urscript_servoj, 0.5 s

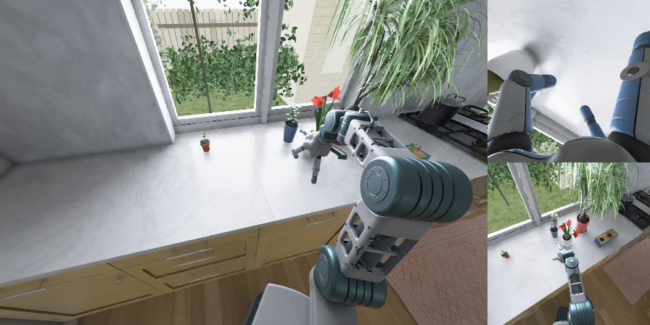R joints -13 -7 6 100 -10 49 -96, 636 235 1072, 36 26 -90, -58 82 0, 65, tips 0 -42 157, 124 0 138, 0 43 157, -124 0 139. Torso joints 579. Base. Head 30 43. Camera 12 204 1556, 63 36 -69, 50 -87 0
servoj([-0.2263, -0.1231, 0.0991, 1.7413, -0.1804, 0.8509, -1.6717])
rq_move(151)
set_thumb([0.000, -0.042, 0.157])
set_index([0.124, 0.000, 0.138])
set_middle([0.000, 0.043, 0.157])
set_ring([-0.124, 0.000, 0.139])
set_torso([0.579])
set_base([0.000, 0.000, 0.0000])
set_head([0.5195, 0.7582])

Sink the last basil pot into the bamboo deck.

servoj([-0.2267, -0.1232, 0.0996, 1.7414, -0.1791, 0.8504, -1.6719])
set_index([0.124, 0.000, 0.139])
set_base([0.078, 0.012, 0.3103])
